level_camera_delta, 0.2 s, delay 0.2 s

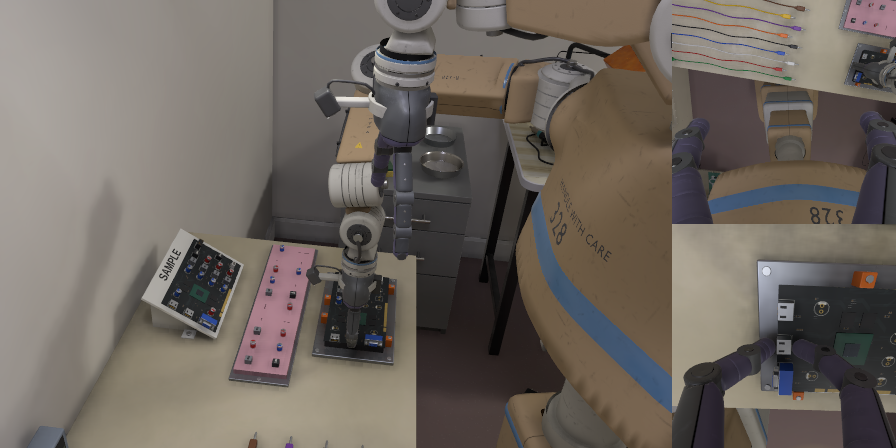R 75 807 898, 0 100 0, 10 0 99, 14, tips 0 -16 146, 0 15 146. L 80 378 630, 0 100 0, -11 0 99, 126, tips 0 75 146, 0 -74 147. Base. Camera 848, 3 54 84, 100 -6 0

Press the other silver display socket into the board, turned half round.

R501490500500500500493t500504500i500496500 L500500500500500500500
